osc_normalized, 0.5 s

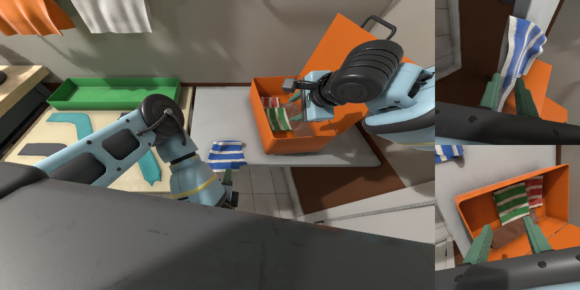R 549 -169 985, 51 9 -86, 84 18 52, 50. L 378 3 796, 92 -6 -39, 39 8 92, 24. Base. Head 9 57. Camera 181 11 1301, 53 9 -84, 16 -99 0

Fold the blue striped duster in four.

[0.000, 0.000, 0.000, 0.000, 0.000, 0.000, 0.09, 0.035, 0.073, -0.031, 0.000, 0.000, 0.000, 0.57, 0.000, 0.000, 0.000, 0.000, 0.000]
